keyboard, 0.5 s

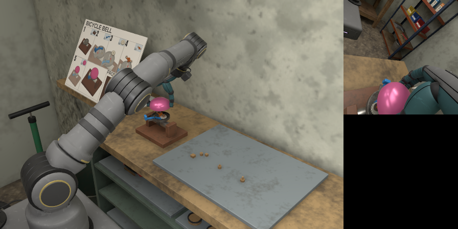R -53 516 1029, 0 100 0, -98 0 19, 60, tips 12 4 105, 17 76 106, 3 78 105. Base. Camera 634, -1 48 88, 100 3 0

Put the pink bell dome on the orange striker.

> a1 f10 s2 x15
